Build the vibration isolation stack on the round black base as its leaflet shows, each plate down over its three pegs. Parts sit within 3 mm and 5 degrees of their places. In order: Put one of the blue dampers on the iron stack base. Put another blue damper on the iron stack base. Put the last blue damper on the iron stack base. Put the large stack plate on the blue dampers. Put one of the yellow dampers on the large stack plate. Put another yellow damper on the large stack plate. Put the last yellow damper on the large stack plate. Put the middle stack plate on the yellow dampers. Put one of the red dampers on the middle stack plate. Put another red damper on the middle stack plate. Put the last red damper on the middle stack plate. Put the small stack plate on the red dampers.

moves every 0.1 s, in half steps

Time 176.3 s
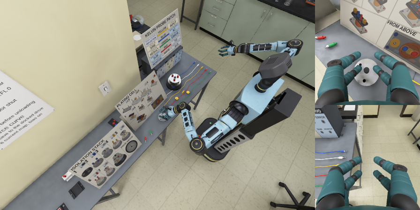C563 R648764528443562554569500572026t519479631i519521631m481521631r481479631e745704471 L506789379425566505506500600029t519523631i519478631m481478631r481521631e559737302

L501532496e474456516
L500528494e480464514
L502522493e486474511
L501514496e491486508
L501506496e496492504
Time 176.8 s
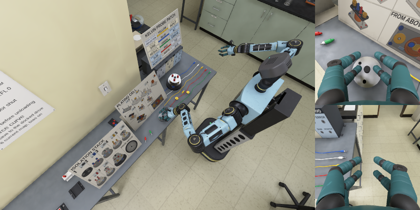C563 R648764528443562554569500572026t519479631i519521631m481521631r481479631e745704471 L505794378425566505506500600029t519523631i519478631m481478631r481521631e555730305

hold
hold
hold
Lm500508500r500492500
Lm500514495r500486495
Lm500514495r500486495
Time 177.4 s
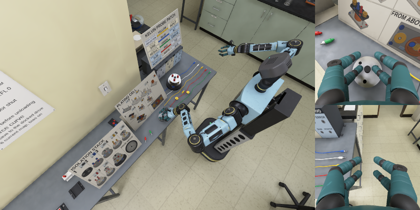C563 R648764528443562554569500572026t519479631i519521631m481521631r481479631e745704471 L505794378425566505506500600029t519523631i519478631m481484630r481516631e555729305

Lm500514494r500486494
Lm500514494r500486494
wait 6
L503498500
hold
hold
L504484499
L503468500
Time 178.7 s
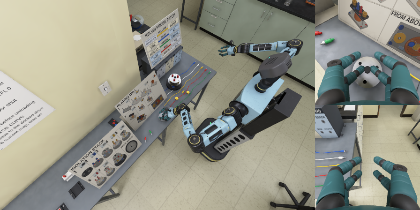C563 R647764528443562554569500572026t519479631i519521631m481521631r481479631e745704471 L506794378425566505506500600029t519523631i519478631m481487629r481513629e555729305

L503446500
L504430504500502500500
L511420520500512500500
L518418539500522500500
L524428557500534500500
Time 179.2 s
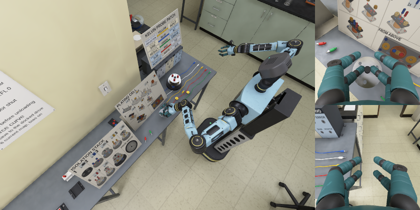C563 R647764528443562554569500572026t519479631i519521631m481521631r481479631e745704471 L507780381426566509512500599029t519523631i519478631m481487629r481513629e556724303

L527442568500540500500
L530458571500544500500
L530468571500544500500
L530474568501544501500
L528478567501544501500
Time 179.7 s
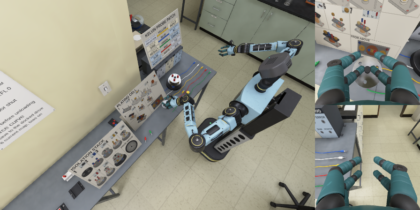C563 R647764528443562554569500572026t519479631i519521631m481521631r481479631e745704471 L514770399433566534545501589029t519523631i519478631m481487629r481513629e555724304

L529478564501546501500
L526480561500546500500
L526480561501546499500
L526480561501544499500
L526478561501544499500
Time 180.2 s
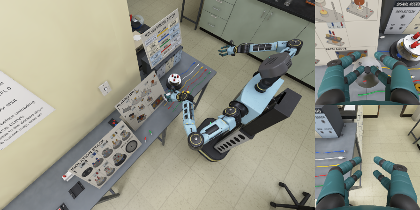C563 R647764528443562554569500572026t519479631i519521631m481521631r481479631e745704470 L519766413448566554572500569029t519523631i519478631m481487629r481513629e553725307

L526478561500544500500
L527478560501546501500
L526478561503546500500
L526478561501544499500e482502536
L529478564501544499500e481506543
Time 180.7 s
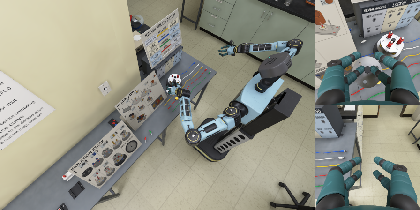C563 R648764528443562554569500572026t519479631i519521631m481521631r481479631e745704470 L525762428469566568591500541029t519523631i519478631m481487629r481513629e550727313

L530476568500544500500e479508551
L531476570501544501500
L531474576501544501500
L534476578500542500500
L533478574500536500500
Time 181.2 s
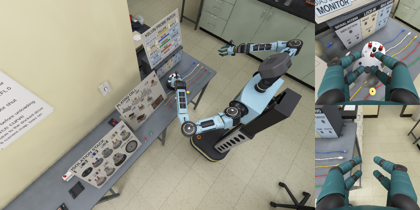C563 R648764528443562554569500572026t519479631i519521631m481521631r481479631e745704470 L532758445493567574600500509029t519523631i519478631m481487629r481513629e546730326

L531484567501526499500
L522496548503516500500
R501498496 L515506530
L508508511
hold
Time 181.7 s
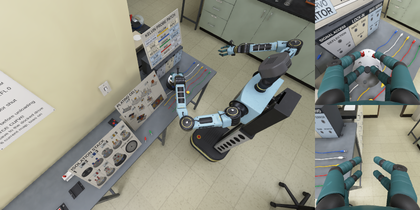C563 R648764528443562554569500572026t519479631i519521631m481521631r481479631e745704470 L536758454500566575600500500029t519523631i519478631m481487629r481513629e544732337

hold
L500498497
hold
L500498497
hold
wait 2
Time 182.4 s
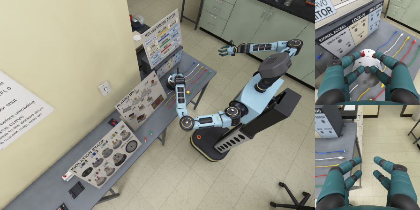C563 R648764528443562554569500572026t519479631i519521631m481521631r481479631e745704470 L536758454500566575600500500029t519523631i519478631m481487629r481513629e544732337

hold
hold
L499498496
hold
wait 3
L503498511
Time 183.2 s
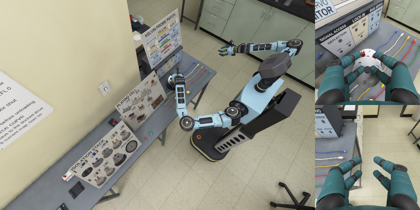C563 R648764528443562554569500572026t519479631i519521631m481521631r481479631e745704470 L536758454500566575600500500029t519523631i519478631m481487629r481513629e544732336

L504498527
L503500544497502500500
L502500551
L502504548
L503510541
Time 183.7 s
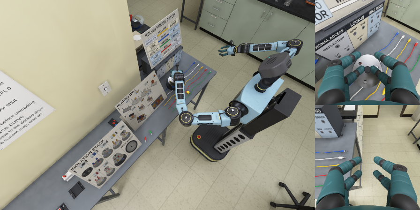C563 R647764528443562554569500572026t519479631i519521631m481521631r481479631e745704470 L536759463501567574600500499029t519523631i519478631m481487629r481513629e544733346

L502516526501500501500
L501520513
L501518501
L500516497
L501512496
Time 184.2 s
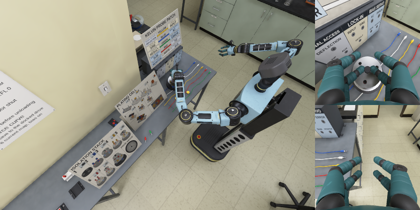C563 R648764528443562554569500572026t519479631i519521631m481521631r481479631e745704470 L536764467501567575600500499029t519523631i519478631m481487629r481513629e545735349

L500508497
L500504497
hold
hold
Lm500493499r500508500
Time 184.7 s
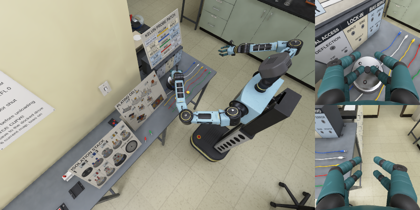C563 R648764528443562554569500572026t519479631i519521631m481521631r481479631e745704470 L536765466501566575600500499029t519523631i519478631m481487629r481513629e545735349

Lm500494498r500507499
Lr500506498
Lm500493500r500505500
Lm500497502r500502501
L501500499m500501502r500500502
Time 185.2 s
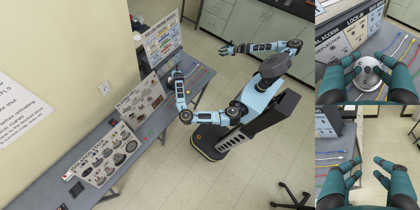C563 R648764528443562554569500572026t519479631i519521631m481521631r481479631e745704470 L536765466501567575600500499029t519523631i519478631m481479628r481521629e545735349

Lm500503502r500499502
Lm500501502
Lm500500502r500499501
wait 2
L501482496
L502464493
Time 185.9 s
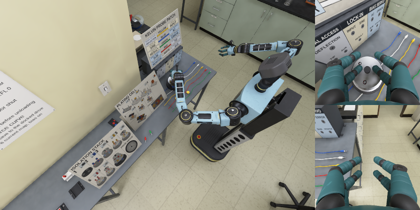C563 R648764528443562554569500572026t519479631i519521631m481521631r481479631e745704470 L536765467501567575600500499029t519523631i519478631m481480631r481520631e545735350

L500446480
L499440462
L498440432
L499444409
L499452392
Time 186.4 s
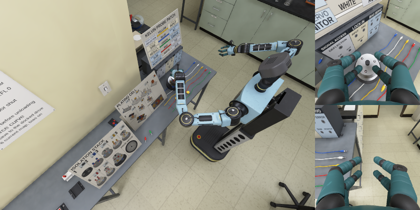C563 R648764528443562554569500572026t519479631i519521631m481521631r481479631e745704470 L536752457500566575600501499029t519523631i519478631m481480631r481520631e544731341

L499458390
L499468398
L499478412
L500494436
L501508458
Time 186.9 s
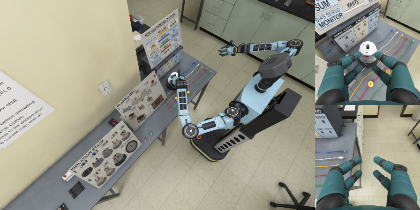C563 R648764528443562554569500572026t519479631i519521631m481521631r481479631e745704470 L536746436500566575600501499029t519523631i519478631m481480631r481520631e547726321

L502510479
hold
L501502496
hold
hold
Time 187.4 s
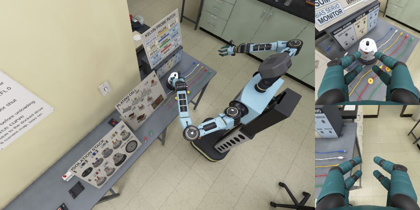C563 R648764528443562554569500572026t519479631i519521631m481521631r481479631e745704470 L536748434501566575600500499029t519523631i519478631m481480631r481520631e547726319

hold
hold
hold
hold
hold
